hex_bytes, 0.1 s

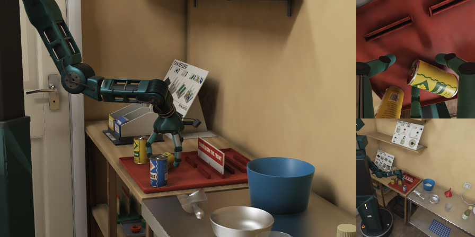R -27 551 1866, 0 100 0, -52 0 -85, 84, tips 0 -51 153, 44 25 153, -43 25 153. Base. Camera 587, 0 22 98, 100 -1 0

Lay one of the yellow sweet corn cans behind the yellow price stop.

81D83F8047ED80F8B667C800800800800800800800800800800800800
